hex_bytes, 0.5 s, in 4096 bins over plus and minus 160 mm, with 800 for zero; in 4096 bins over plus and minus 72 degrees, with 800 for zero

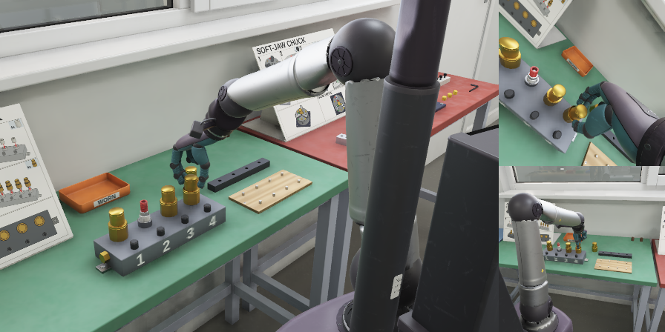R -115 546 1025, 2 100 0, -85 2 52, 31, tips 15 23 124, 24 70 125, 6 70 125, -10 40 66, -21 39 60. Base. Camera 644, 1 44 90, 100 -2 0

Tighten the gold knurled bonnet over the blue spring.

8038048027FE7FB1FCAB2800800800800800800800800800800800800800800800800800800
